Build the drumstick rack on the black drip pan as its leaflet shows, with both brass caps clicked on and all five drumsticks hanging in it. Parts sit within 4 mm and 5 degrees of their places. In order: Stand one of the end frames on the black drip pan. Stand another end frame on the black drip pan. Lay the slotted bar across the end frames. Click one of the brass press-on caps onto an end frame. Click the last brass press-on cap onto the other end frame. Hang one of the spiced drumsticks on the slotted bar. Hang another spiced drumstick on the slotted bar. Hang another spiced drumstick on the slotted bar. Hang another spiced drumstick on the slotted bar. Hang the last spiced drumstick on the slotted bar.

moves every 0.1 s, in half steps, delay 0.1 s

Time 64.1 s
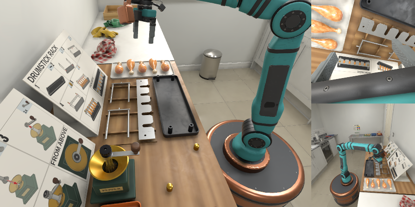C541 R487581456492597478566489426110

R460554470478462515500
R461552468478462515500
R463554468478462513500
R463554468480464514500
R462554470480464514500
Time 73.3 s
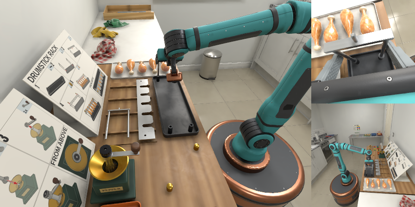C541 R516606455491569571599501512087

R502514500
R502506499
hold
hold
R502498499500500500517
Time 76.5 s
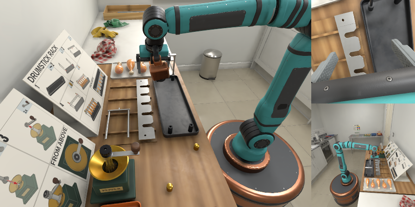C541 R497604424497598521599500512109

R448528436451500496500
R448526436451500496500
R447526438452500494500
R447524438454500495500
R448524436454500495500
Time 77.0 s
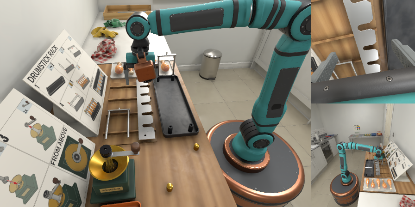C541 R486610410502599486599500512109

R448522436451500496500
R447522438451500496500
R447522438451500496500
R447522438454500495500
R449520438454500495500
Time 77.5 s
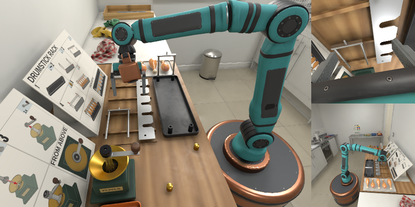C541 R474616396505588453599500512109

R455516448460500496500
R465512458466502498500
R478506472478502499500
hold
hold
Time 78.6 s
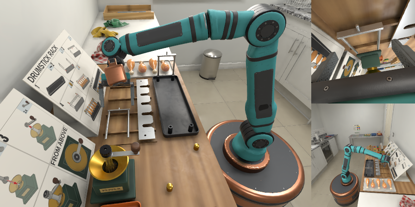C541 R465621384507572431599500511109

R506544458
R507538465
R505530472
R504516484
hold
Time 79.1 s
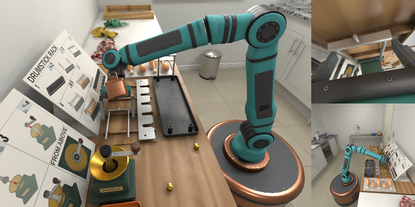C541 R466630377508572431599500511109

R502498499
R502496499500500500460
R502498499500500500460
R502498499500500500460
R502498499500500500460
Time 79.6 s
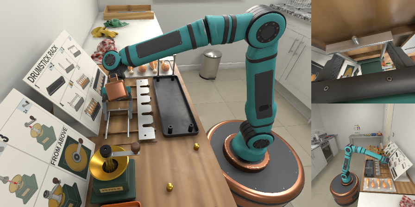C541 R466630377508572431599500511087

R502498499500500500490
R502498499500500500490
R502498499500500500490
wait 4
R507470498502500500500
R517444498506500501500
R541428494520500503500
R566436491532500504500
R583448488542500506500
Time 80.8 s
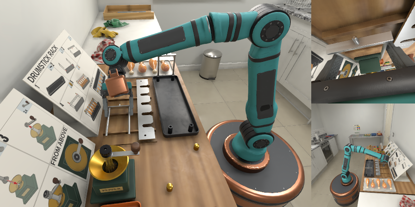C541 R470622377507577436599500511087

R590452487544498505500
R592454487546498505500
R587456488546500505500
R587458488546500505500
R583458488544500505500
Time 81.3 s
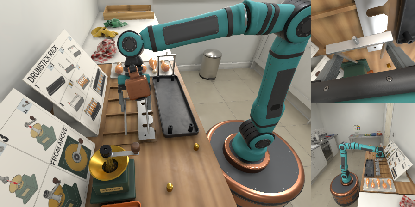C541 R489612374503594466599501511087

R579458488544500505500
R575460488544500505500
R571464487544500505500
R567468486544500505500
R561470486544500505500
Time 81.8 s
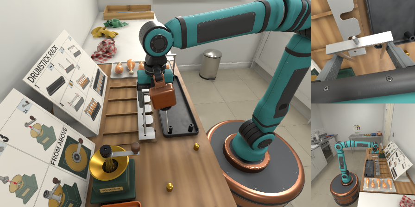C541 R505604372499600499599501511087

R557472487547500503500
R551472486547500503500
R547474485547500503500
R543476484544500505500
R541478483544500505500
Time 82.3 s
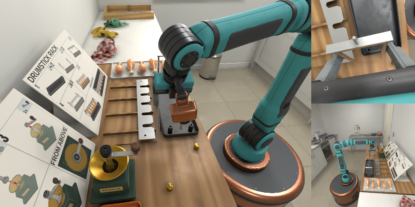C541 R517599369496594534599500512087

R539478483544500505500
R537478482544500505500
R537478484544500505500
R535482484542500504500
R526500488532500504500
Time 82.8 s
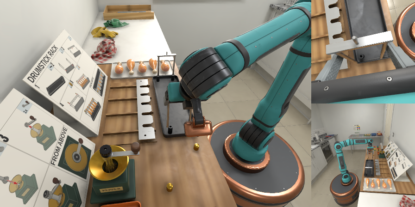C541 R524595365492579561599501512087

R516516492520500501500
R508520500
R504510501
hold
hold
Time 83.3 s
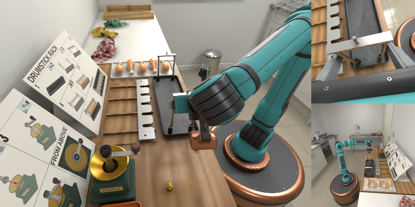C541 R528597364491569572599500512087

hold
hold
R501498502
R501498504
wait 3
R500506508
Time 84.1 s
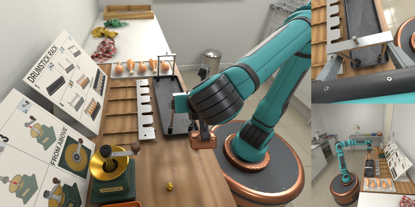C541 R527597364491569572599500512087

R500516516
R500520516
R502518511
R501516504
R501520504
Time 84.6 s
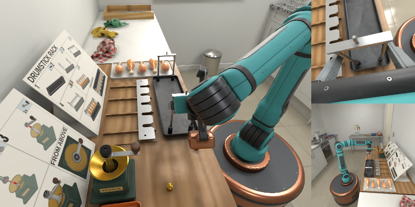C541 R527599366491569572599500512087

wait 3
R500510502
hold
hold
R501502502
R501496504
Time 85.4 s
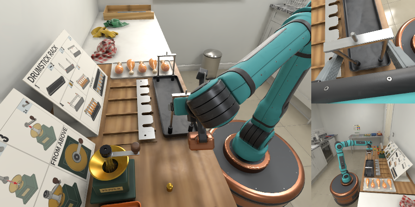C541 R527601366491568573599500512087

R501498504
R501502504
R501506502
R501508502
R501510502
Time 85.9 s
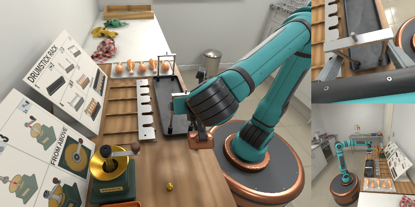C541 R527601366491569572599500512087

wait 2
R502502500
R502496499
hold
R502502499
R502506500
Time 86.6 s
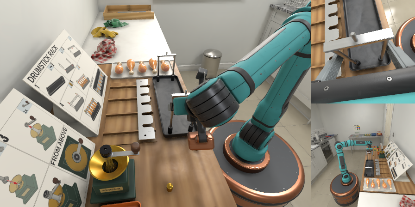C541 R527601366491569572599500512087

R502508500
R501510502
R501510502
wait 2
R499502504
R499496504
R499498504
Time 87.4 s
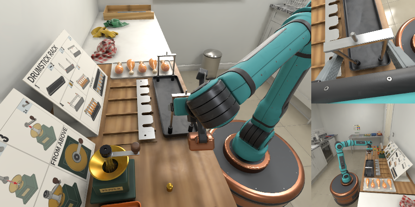C541 R527601366491568572599500512087

R501502504
R501506502
R501508502
R501510502
hold
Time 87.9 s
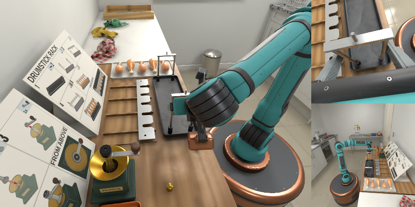C541 R527601366491569572599500512087

hold
R503502505
R505496505
hold
R505502503
R504506501
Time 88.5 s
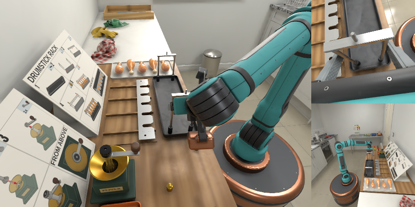C541 R527601366491569572599500512087

R502508500
R502510500
hold
hold
R501502502
R501494502498500500500
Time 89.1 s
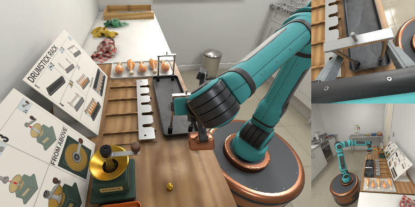C541 R527601366491568573599500512087

R501490502502500500500
R500488502504500501500
hold
hold
R502496500502500500500
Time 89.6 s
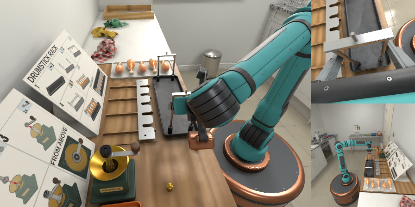C541 R527600366491567573599500512087

hold
hold
R501502502
R501506502
R501510502
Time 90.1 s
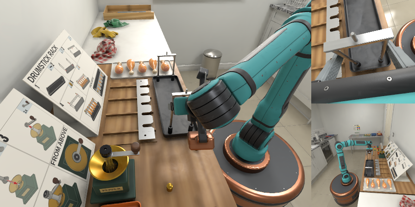C541 R527600366491567574599500512087

R502510500
hold
R501502502
hold
hold
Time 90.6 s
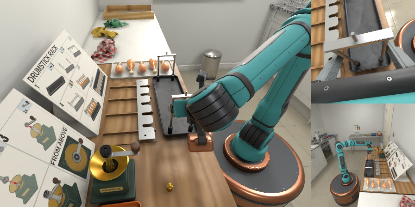C541 R527602366491567574599500512087

R502508500
R502518500
R502526500
R501526502
R501524502
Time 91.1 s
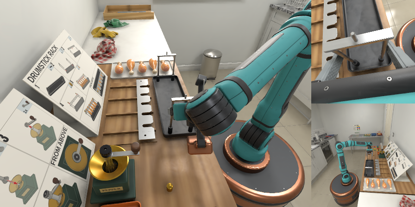C541 R527606366491566574599500512087

R501522502
R501514502
hold
hold
R501500502500500500517
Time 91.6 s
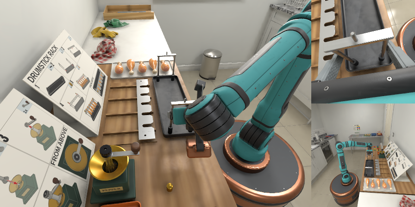C541 R527609366491566574599500512087

hold
hold
hold
R502494499500500500505
R504480484
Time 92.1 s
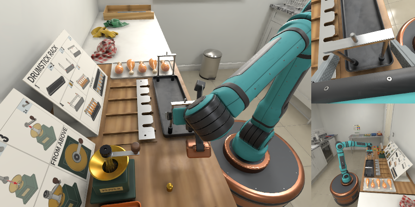C541 R527610366491566574599500512109

R506458468
R505434462
R507418465
R506422475
R504436483
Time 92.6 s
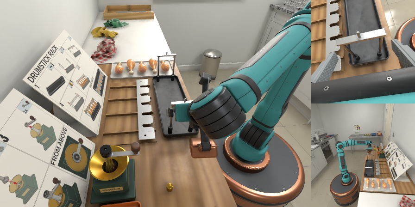C541 R528598360491567574599500513109

R502464492500500500500
R500482498
hold
hold
hold
R498494510493506504496
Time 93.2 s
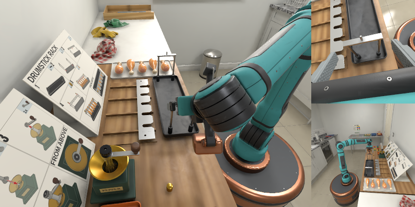C541 R528592358491567574599500513109

R494490515487512511489
R490484524477520517500
R488482526474522522493
R485478529470524523500
R485478529469524525493
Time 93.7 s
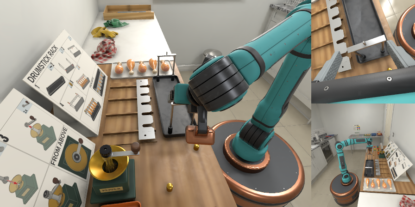C541 R526590361491575566599511500091

R483478529470526523500
R485478529471526524493
R483478529471526524500
R483478529471526526494
R483480527469526525500
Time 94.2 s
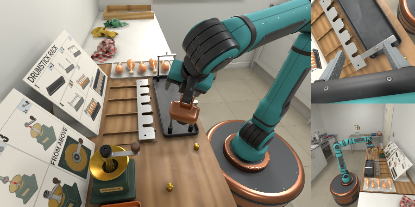C541 R522585368488587548593527474071

R483484529470526523495
R483490529470524523500
R481496528471524524496
R483502529471526526500
R481508526471526526497
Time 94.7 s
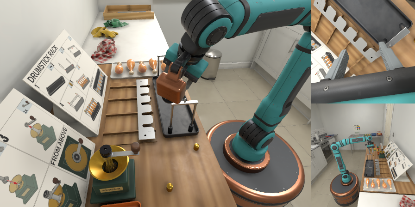C541 R518583373480593532581534452062

R481514526469526525500
R481520528470524523500
R481528528470526523500
R481534528471526524500
R481540528471526526500
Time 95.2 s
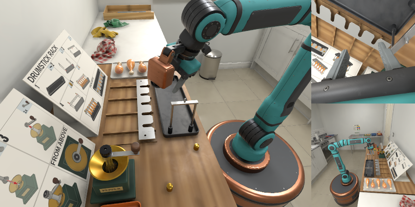C541 R513588379468594515563533429059

R480546530471524526497
R480550530471524526500
R481552528471526526500
R481554528471526524500
R480554530470526523500
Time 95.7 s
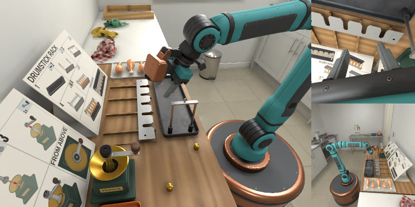C541 R507600386451587501539523411056

R480556530470526523500
R480556532471526526500
R482552531471526524500
R485548529473524524500
R486540523479520519500
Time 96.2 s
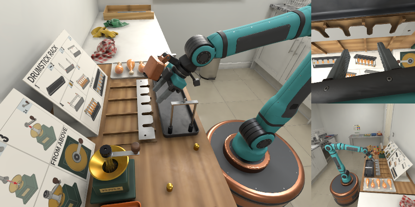C541 R503612393436577494518506402056

R489530518484514515500
R495516511492508508500
R499506506
hold
R502498500500500500500
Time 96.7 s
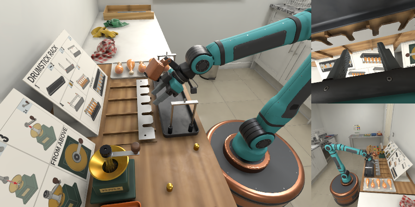C541 R501616395431572493511500401056

R502498500
hold
hold
hold
R502498499
R502500499
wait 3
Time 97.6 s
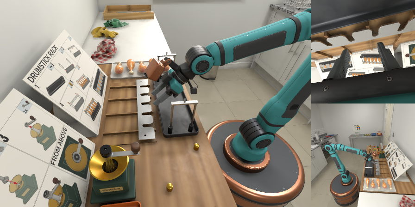C541 R501617395431572493511500401056

R480518497499500504500
R458538494498500508500
R446556493498500510500
R452554494
R468544496
R480534497501500502500
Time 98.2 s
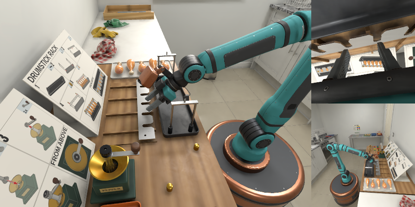C541 R493625394428569492511500401056

R492520500
hold
hold
R500498500500500500460
R500498500500500500460
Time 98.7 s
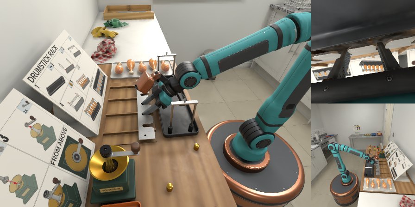C541 R490629393427568492511500401056

R500498500500500500490
R502498499500500500490
R502498499500500500490
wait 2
R502472500
R502442500
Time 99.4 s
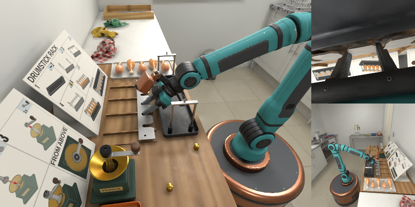C541 R490629393428569492511500401049

R502402500
R506378501
R508368502
R514368503
R529376507501498502500
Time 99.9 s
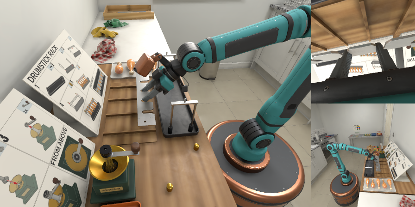C541 R491606393428569492511500401049

R549382512
R572396518
R589412522
R603432525
R611448527
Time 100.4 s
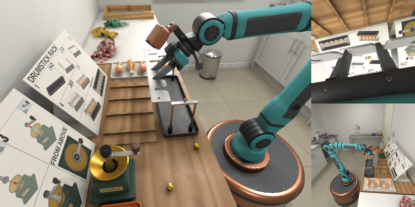C541 R504586397428568491512500401049

R605480526
R591514522
R558538514502498500500
R531546510
R509532504
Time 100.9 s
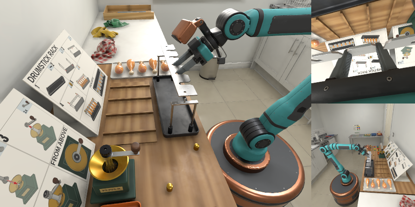C541 R523587401427568491513500401049

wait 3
R504494501
hold
R504494501
hold
hold
R503500503
R503506503501500502500
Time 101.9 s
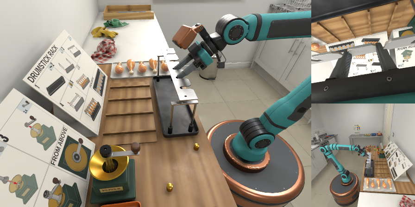C541 R523590401428568491512500401049

R504510501
R504510501
R504506501
hold
hold
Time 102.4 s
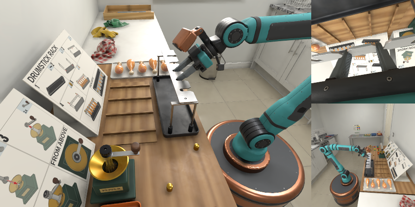C541 R524592402427568491512500401049

hold
R502500500
R502506500
R502510500
R502510500
hold
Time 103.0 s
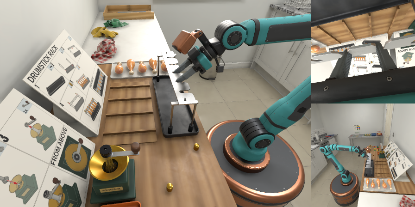C541 R523595401427568491512500401049

hold
R504496501
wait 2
R501498502500500500510
R501498502500500500508
hold
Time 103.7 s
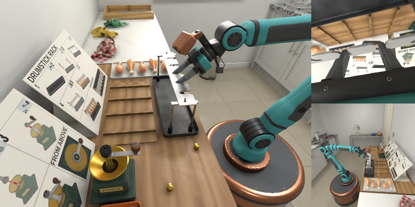C541 R524595402427568491512500401059

hold
R506488499
R516468502
R530444503
R542428506
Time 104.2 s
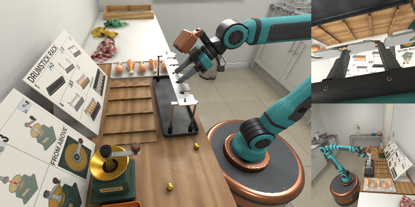C541 R526591402427568491513500401057

R544428505
R538440505
R526460502
R512478503
hold
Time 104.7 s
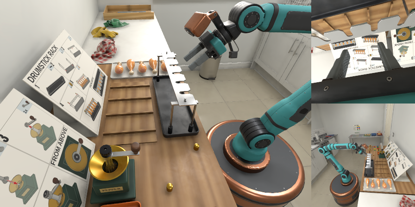C541 R533579403427568491513500401057

hold
R500500500
hold
R498496485500498500497
R494492457500494498497
R486486422501488496500
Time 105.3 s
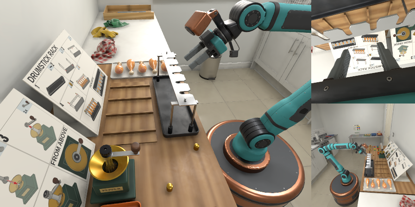C541 R532578400428568490514501401054

R481484394501482494500
R477484377501478494496
R477490369501476494500
R475500366501476496500
R475512366501476494500
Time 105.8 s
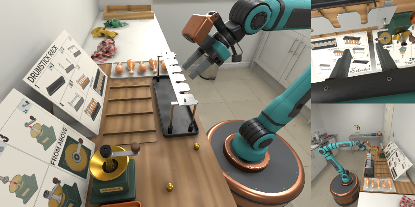C541 R528576375433572482528502404050

R477526369499476494497
R478540371499476494500
R481554378499478496500
R481564384501480496500
R483576393501480496500
